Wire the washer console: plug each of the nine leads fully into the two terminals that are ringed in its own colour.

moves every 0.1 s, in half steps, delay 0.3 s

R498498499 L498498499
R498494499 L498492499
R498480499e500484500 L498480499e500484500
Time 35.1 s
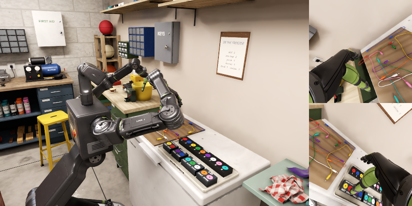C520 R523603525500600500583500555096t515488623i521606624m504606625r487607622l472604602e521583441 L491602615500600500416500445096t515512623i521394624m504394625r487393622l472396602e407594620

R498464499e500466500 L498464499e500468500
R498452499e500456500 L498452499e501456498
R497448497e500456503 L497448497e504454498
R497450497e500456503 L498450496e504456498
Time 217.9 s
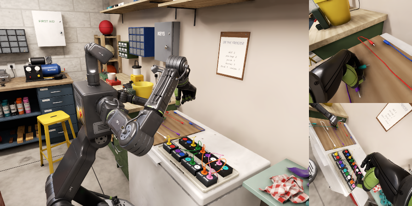C520 R532576454500600500548500588012t518528606i518566607m506544574r490541566l478539559e490579389 L519668619539591516538500407001t517466605i519443607m506457572r490460564l479461558e439618614

L499452492500502500500m500500497r500500497l500500498
L502436473500512500500t501493497m500500497r500499497l500500498
L504430453500520500500
L503430442500526500500m500500497r500499498l500499498e508470509
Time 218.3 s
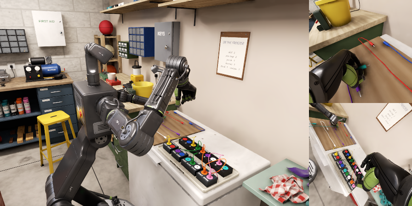C520 R532576454500600500548500588012t518528606i518566607m506544574r490541566l478539559e490579389 L519664619539591516538500407000t518465606i519444608m506456569r490460561l479461555e439618614

L502436436500530500500e509470508
L502440436498532499500e509472505
L502440433497534500500m500499498r500499498l500499499e509476502
L501440432499534502500e510480501
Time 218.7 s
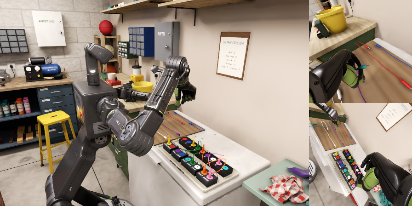C520 R532576454500600500548500588012t518528606i518566607m506544574r490541566l478539559e490579389 L520650608541590510522501403000t518465606i519444608m506456565r490459558l479460553e440612616

L501442432500534500500e515476497
L502442433500534500500r499498499l500499499
L502442433500534500500
L505442433500532500500
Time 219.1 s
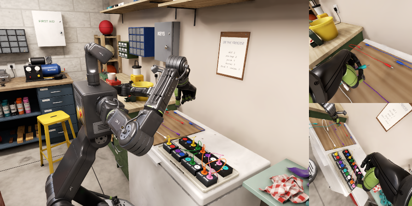C520 R532576454500600500548500588012t518528606i518566607m506544574r490541566l478539559e489578389 L521637593542591499497500400001t518465606i519444608m506455563r490458556l478459552e442607617

L507442434498532499500e525464490
L506446441498530499500e521448494
L503452447500526500500e518452494
L502458454499524502500e518470489
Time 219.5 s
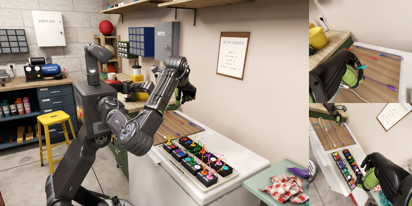C520 R532576454500600500548500588012t518528606i518566607m506544574r490541566l478539559e489578389 L522625577541591489472501404001t518465606i519444608m506455563r490457556l478458551e446602615

L503462460499520502500e516482487
Re500500500 L502472470500516500500e513484491
L501478477498512499500
L499486486498508499500
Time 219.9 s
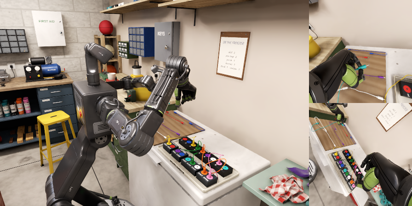C520 R532576454500600500548500588012t518528606i518566607m506544574r490541566l478539559e490579389 L524615566537591481454500411001t518465606i519444608m506455563r489457556l478458551e451592613

L498488493
hold
hold
hold
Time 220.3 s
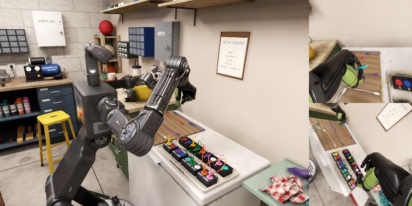C520 R532576454500600500548500587012t518528606i518566607m506544574r490541566l478539559e490579389 L524611561536591478447500415001t518465606i519444608m506455563r489457556l478458551e453590612

hold
hold
L496500502
hold
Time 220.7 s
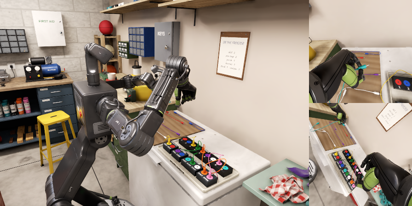C520 R532576454500600500548500588012t518528606i518566607m506544574r490541566l478539559e490579389 L524611561536591478447500415001t518465606i519444608m506455563r489457556l478458551e453590612

hold
hold
hold
B500500494
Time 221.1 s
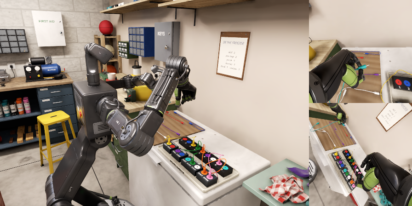C520 R532576454500600500548500588012t518528606i518566607m506544574r490541566l478539559e490579389 L524611561536591478447500415001t518465606i519444608m506455563r489457556l478458551e453590612

B500500483
B500500468
B500500455
B500500443
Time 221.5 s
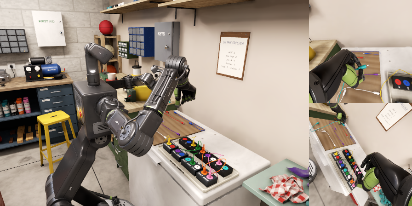C520 R532576452500600500549500587012t518528606i518566607m506544574r490541566l478539559e489579388 L525611560536591477446500416001t518465606i519444608m506455563r489457556l478458551e453590612

B500500435
B500500430
B500500428
B501500429
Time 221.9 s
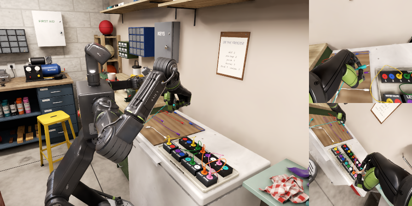C520 R523576436500600500562500579012t518528606i518566607m506544574r490541566l478539559e474579380 L532611543532591472434500425001t518465606i519444608m506455563r489457556l478458551e467590606

B501501433
B500501440
L499498504 B500500449
B500500461
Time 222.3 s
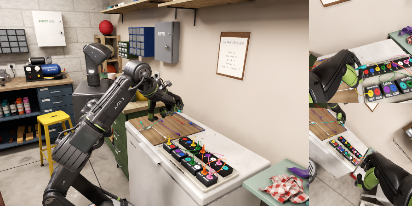C520 R507576415500600501577500563012t518528606i518566607m506544574r490541566l478539559e447579371 L539611518525591466419500441001t518465606i519444608m506455563r489457556l478458551e488590593

B500500475
Li502508496 B500500490
hold
hold
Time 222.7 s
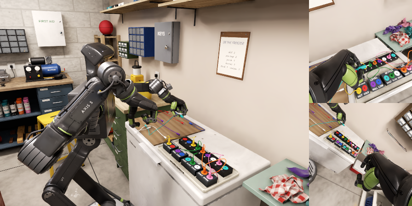C520 R493576403500600501585500552012t518528606i518566607m506544574r490541566l478539559e425579369 L540611501520591463412500453001t518465606i519444608m506455563r489457556l478458551e502590581

hold
hold
hold
hold
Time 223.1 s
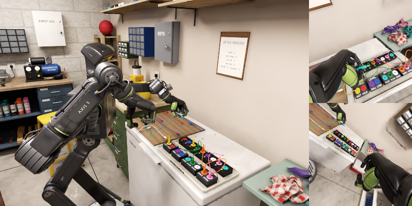C520 R493576403500600500586500551012t518528606i518566607m506544574r490541566l478539559e423579368 L540611500520591463412500453000t518465606i520444608m506455563r489457556l478458551e503590580

hold
L501504498506504502500
L505510494513510506500
L509514487520516507500
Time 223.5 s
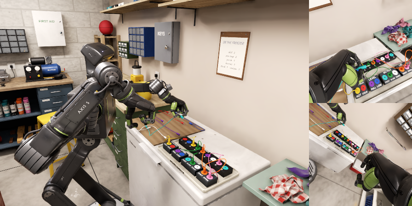C520 R493576403500600501586500551012t518528606i518566607m506544574r490541566l478539559e423579368 L540611500520591463412500453000t518465606i520444608m506455563r489457556l478458551e503590580

L511518481525518508500
L510520479526520509500
L510520479526520509500e506472463
L509522481528520508500e506458463
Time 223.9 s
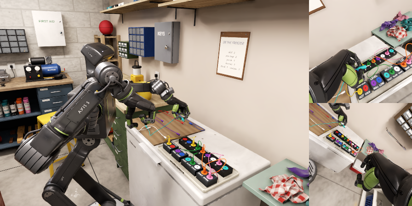C520 R493576403500600500586500551012t518528606i518566607m506544574r490541566l478539559e423579368 L541614498513595472408501461000t518465606i520444608m506455563r489457556l478458551e504589577

L510522482528520508500
L510522482529520506500
L510522479529520504500
L508522478527520502500
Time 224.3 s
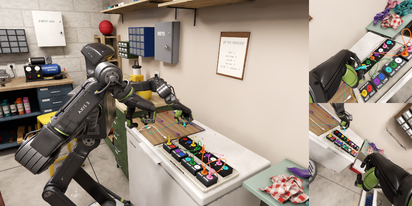C520 R493576403500600500586500551012t518528606i518566607m506544574r490541566l478539559e423579368 L544620493503600492403501476000t518465606i520444608m506455563r489457556l478458551e506583569

L507522480527520502500t502493497
L509522481528518501500
L509522481528518501500
L507524482528520501500
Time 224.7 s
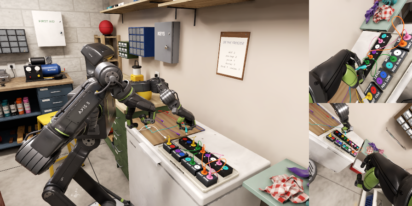C520 R493576403500600500586500551012t518528606i518566607m506544574r490541566l478539559e424579368 L546625489500599513400501491000t518465606i520444608m506455563r489457556l478458551e507581559

L505526485528520498500
L500528487528520495500
L502532489528520495500e494526464
L502542489527520497500e493548465
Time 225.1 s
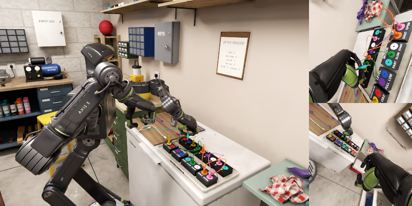C520 R493576403500600500586500551012t518528606i518566607m506544574r490541566l478539559e424579368 L548631486502594535400500506001t518465606i520444608m506455563r489457556l478458551e506581548

L502552489522516496500e492558464
L502552489514510496500e489560472
L502542491e490552481
L501528496500502500500e492538491
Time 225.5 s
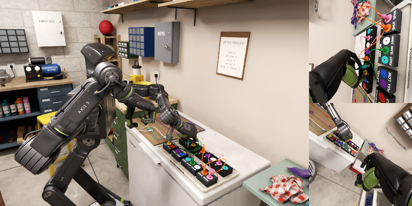C520 R493576403500600500586500551012t518528606i518566607m506544574r490541566l478539559e423579368 L549639483511584552402500521001t518465606i520444608m506455563r489457556l478458551e505586540

L500516497e494526492
L500506500
hold
hold
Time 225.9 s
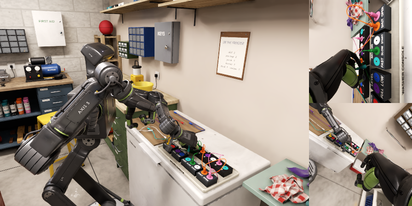C520 R493576403500600501586500551012t518528606i518566607m506544574r490541566l478539559e423579368 L550647481514582556403500524001t518465606i520444608m506455563r489457556l478458551e503597536

hold
hold
L494502495
L492506488
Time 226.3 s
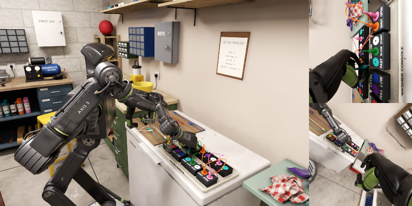C520 R493576403500600501586500551012t518528606i518566607m506544574r490541566l478539559e423579368 L551648481514582555403500524001t518465606i520444608m506455563r489457556l478458551e503599536

L492508485
L493508486
L494508492
L498508499t500492497i500508496
